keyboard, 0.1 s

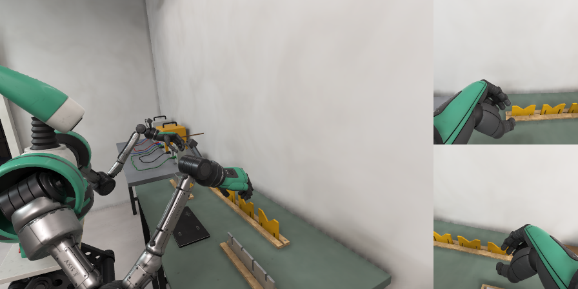R 25 324 673, -2 84 53, 94 -16 29, 24, tips 15 27 125, 21 67 125, 4 66 125, -12 67 122, -27 69 109. L -220 315 1195, 53 75 -41, -76 20 -62, 24, tips 15 -27 125, 21 -67 125, 4 -66 125, -12 -67 122, -28 -69 109. Base. Camera 548, -2 25 97, 100 8 0

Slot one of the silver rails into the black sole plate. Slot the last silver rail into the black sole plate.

R> d4 f12 s10 k3 q2 l1 x1 L> a2 f14 w2 i2 e3 j2 x1
